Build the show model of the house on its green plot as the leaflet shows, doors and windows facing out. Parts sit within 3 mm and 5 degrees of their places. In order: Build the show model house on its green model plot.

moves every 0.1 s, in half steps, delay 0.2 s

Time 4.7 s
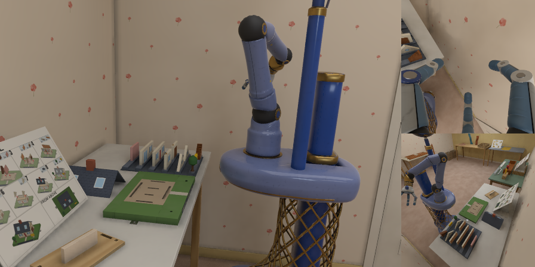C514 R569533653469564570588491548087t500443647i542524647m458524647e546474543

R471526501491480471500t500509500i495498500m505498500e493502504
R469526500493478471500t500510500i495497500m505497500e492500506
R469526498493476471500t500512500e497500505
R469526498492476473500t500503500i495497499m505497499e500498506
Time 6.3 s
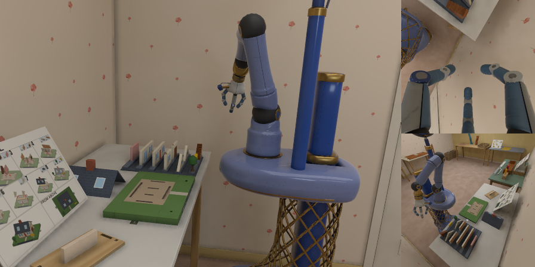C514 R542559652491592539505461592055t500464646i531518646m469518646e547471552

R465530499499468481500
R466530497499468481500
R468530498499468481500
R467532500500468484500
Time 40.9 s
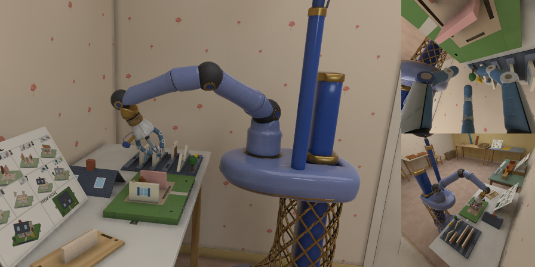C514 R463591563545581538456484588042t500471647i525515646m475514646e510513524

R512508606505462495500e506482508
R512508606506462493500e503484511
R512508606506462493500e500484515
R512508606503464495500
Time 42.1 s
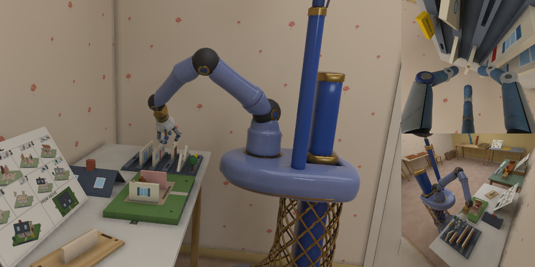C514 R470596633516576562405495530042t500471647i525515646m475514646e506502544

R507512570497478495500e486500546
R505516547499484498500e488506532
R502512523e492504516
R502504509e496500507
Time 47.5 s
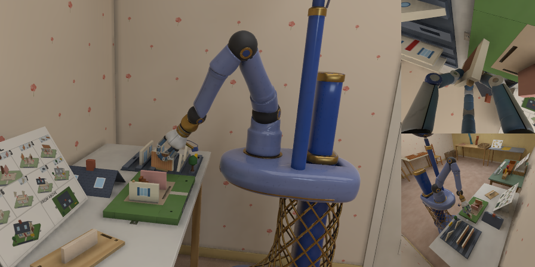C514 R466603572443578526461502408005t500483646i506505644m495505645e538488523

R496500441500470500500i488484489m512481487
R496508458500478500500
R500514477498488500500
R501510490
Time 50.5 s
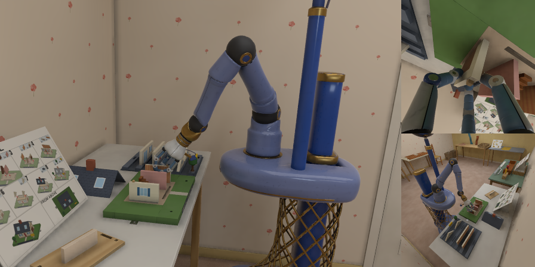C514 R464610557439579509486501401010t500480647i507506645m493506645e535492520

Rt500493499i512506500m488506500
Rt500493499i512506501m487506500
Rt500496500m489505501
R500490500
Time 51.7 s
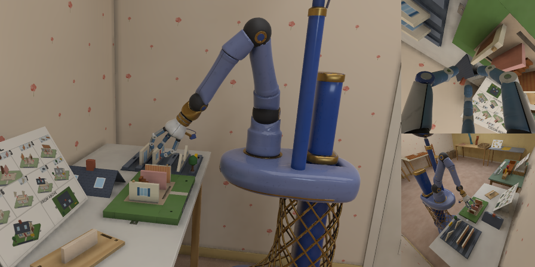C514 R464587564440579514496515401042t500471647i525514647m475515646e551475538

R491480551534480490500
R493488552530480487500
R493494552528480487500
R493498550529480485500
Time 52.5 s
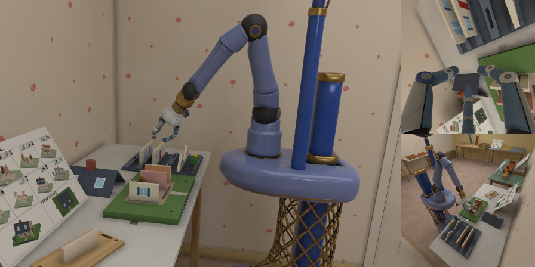C514 R461582587449580532532552421042t500471647i525514647m475515646e546473548

R494512548522482477500e467506525
R494512548521480476500e466508520
R494512548519480474500e464510518
R494512548519480474500e463514515
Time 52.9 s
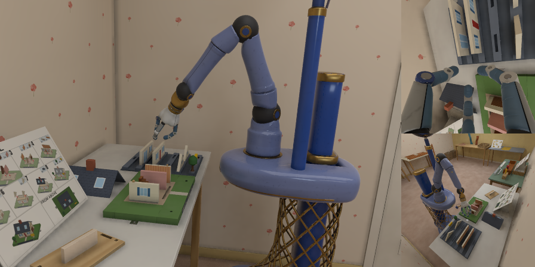C514 R460585598458582539553557437042t500471647i525514647m475515646e539474554

R492514547517480473500e464516513
R494514546516482471500e460518510
R494514546516482471500e461520508
R492514546514480470500e459522508
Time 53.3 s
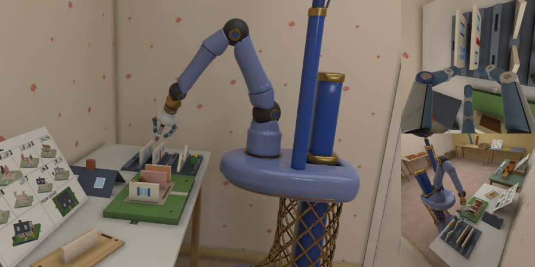C514 R459588609470584545572551453042t500471647i525514647m475515646e531477557

R492516546512480468500e459526508
R493516544512482468500e457528506
R493516544510482468500e455532505
R495518542508482467500e454534503
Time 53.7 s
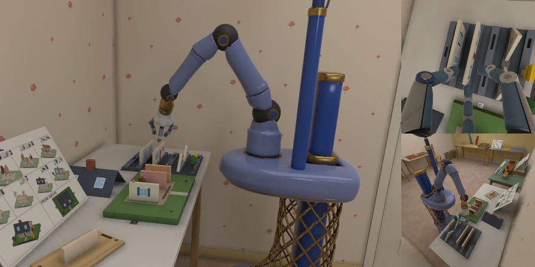C514 R458592620486585550590533470042t500471647i525514647m475515646e521483559

R495520542507484467500e454540503
R493522542506486469500e453542505
R494524538506486470500e458540510
R494526530504488476500
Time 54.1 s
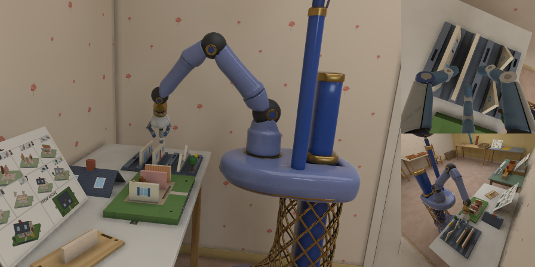C514 R458596628499585553597513481042t500471647i525514647m475515646e511491560

R497530518502492486500
R500524508501496494500
R500512502
R500502500500500500500
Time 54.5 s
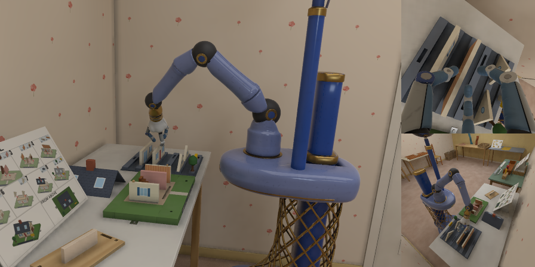C514 R457602633507583555599500487042t500471647i525514647m475515646e505497562

hold
hold
hold
R502514500t500505500i495498500m504498500
R502528500500502498500
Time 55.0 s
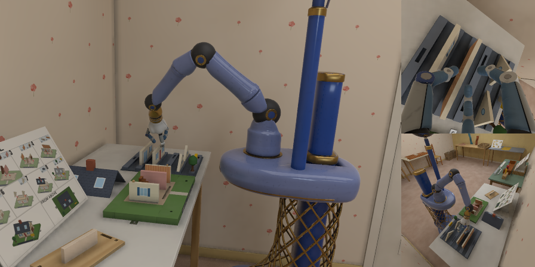C514 R457602633507583555599500487042t500471647i525514647m475515646e505498562

R502536500t500505500i495498500m504498500
R502536500t500505500i495497500m504497500
R502530500t500505500i496497500m504497500
R500520500t500505500i496497500m504497500
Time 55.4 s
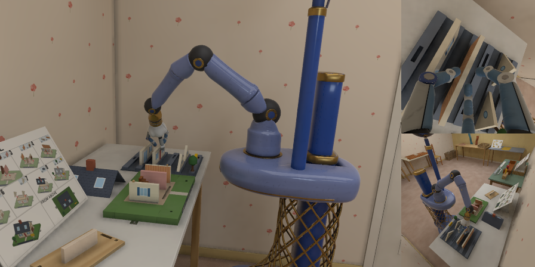C514 R458609633508583555599499487031t500477647i520512647m479512646e501502562

R500510500t500505500i495497500m504498500
Rt500505500i495497500m504498500
Rt500505500i495497500m504498500
Rt500499500i495497500m504498500
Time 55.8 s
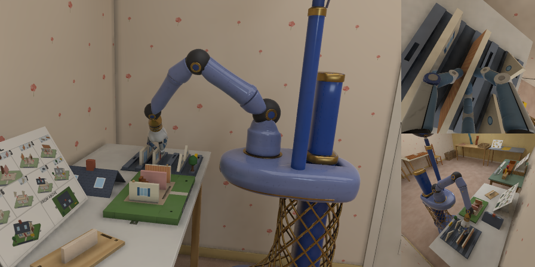C514 R458612633508583555599499487020t500482647i515509647m484509647e500504562

Rt500499499i494496499m504497500
Rt500499499i494496499m504497500
R500500500i494496499m504497500
Ri495496500m505497500
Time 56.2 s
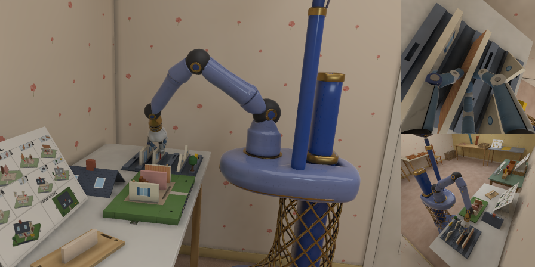C514 R458612633508583555599500487015t500481647i511507647m487507647e500504562

Ri495496499m505497499
Rt500509496i491493493m509495494
R500496500t500517492i482488486m517490488
R500482498t500524487i476485479m522486481
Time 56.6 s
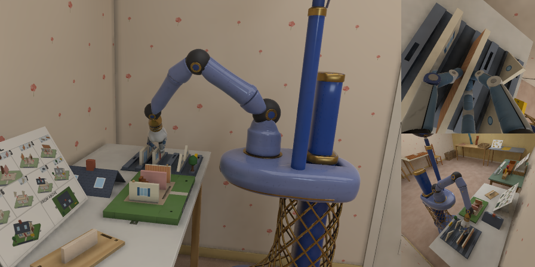C514 R458612633508583555599499487010t500480647i507505648m492505647e500504562

R502466492i478485481m522487482
R508462467m522486482
R515462440t500521489i477485481e532472448
R519462416500500500500e540470434
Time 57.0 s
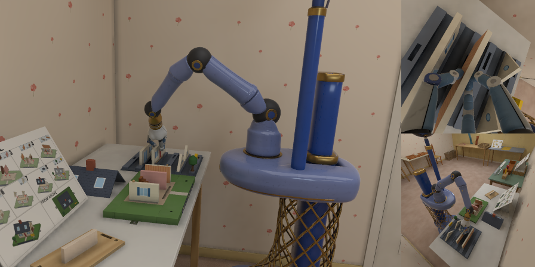C514 R458606630508583555599500487005t500482646i504504646m494505645e504500560

R522462405
R523462403500500500500
R522464405
R523464403500500500500
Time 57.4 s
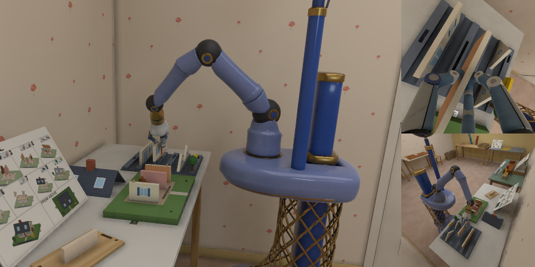C514 R462599613507583555599501487005t500482646i504504646m494504645e514492547

R523464403
R523466401500500500500
R523466401
R525466403e549488463
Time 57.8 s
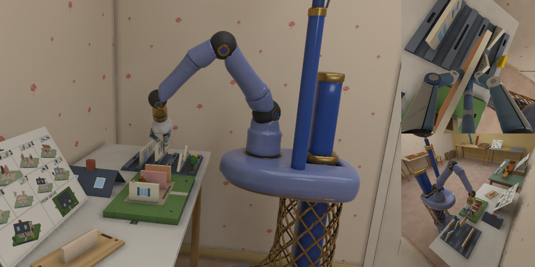C514 R467591592505583555599502488005t500482646i504504646m494504645e526486538

R523468403
R521470400500500500500
R524474399e542500463
R524478397e539506460
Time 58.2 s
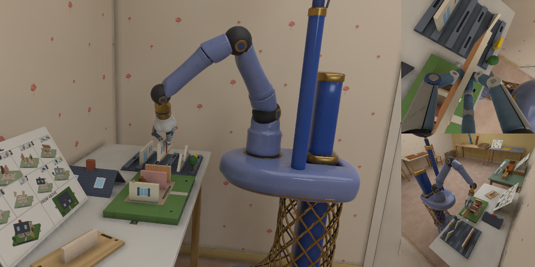C514 R472583567504583555599503488005t500482646i504504646m494504645e536484531

R522484396e536514458
R522496398500500500500e531522452
R523512401e523526452
R518544420e506536452
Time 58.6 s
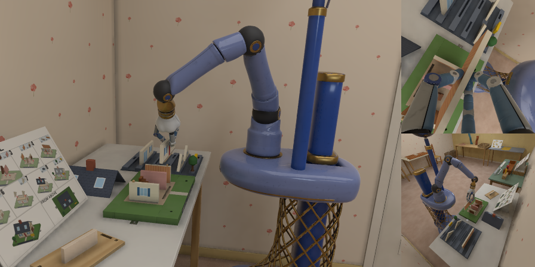C514 R477580548504583555599503488005t500482646i504504646m494504645e545486522

R512572445e498552444
R505584472e493554449
R502580492
R500564500
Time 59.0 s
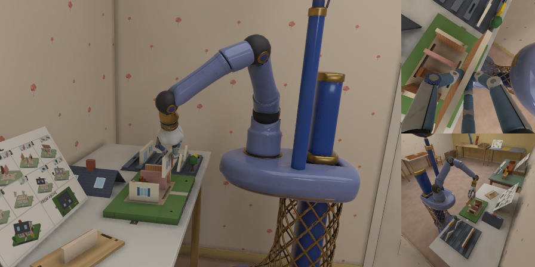C514 R480591532504583556599503488005t500482646i504505646m494504645e545496510

R500546502
R500524500
R500506500
hold
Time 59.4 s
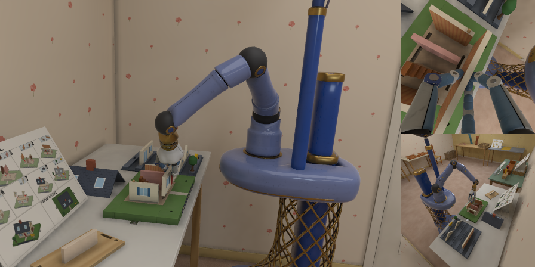C514 R480604532504583555599503488005t500482646i504505646m494504645e542502507

hold
hold
R495504503502498500500
R489506503504498499500
R487508503504498499500
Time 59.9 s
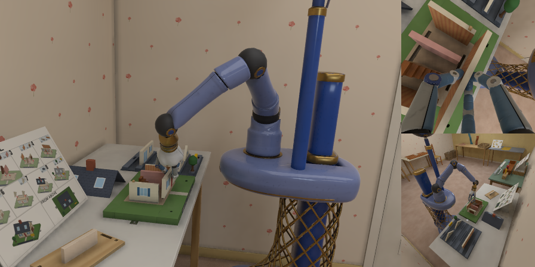C514 R480605532503583556599503489005t500482646i504505646m494504645e542503507

R487508503504498499500
R491508502502498499500
R494506499
R498508500
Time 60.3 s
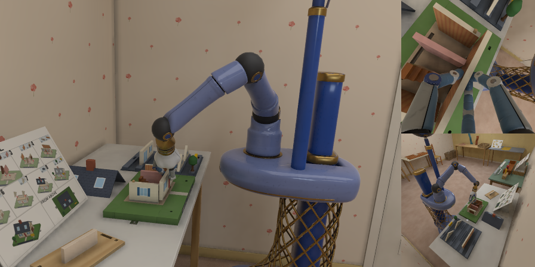C514 R477607533504581558599502490005t500482646i504505646m494504645e539506505

R500508500
R500506500
R500506498
R500506500498500501500
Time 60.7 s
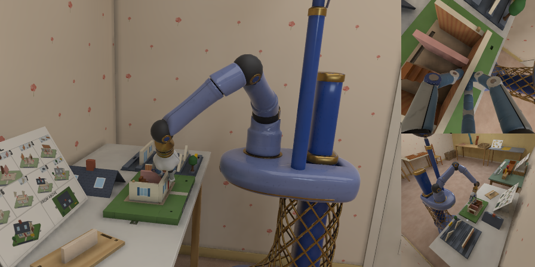C514 R477608533503581558600502491005t500482646i504504646m494504645e539507505

R500506502496500501500
R501506504494500500500
R501506502494500500500
R501504502
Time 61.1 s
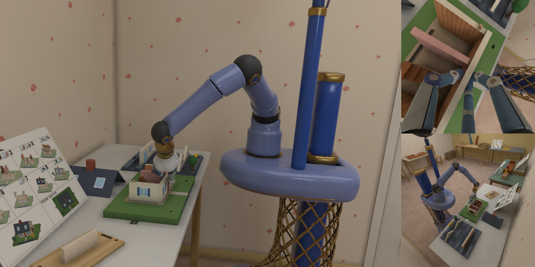C514 R477610533503583556600503491005t500482646i504505646m494504645e538507505

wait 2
Rt500511495i488492491m512493492
R500500502t500499500i499500500m501500500
Ri501500500m499500500
Rt500499500i501501500m499500500
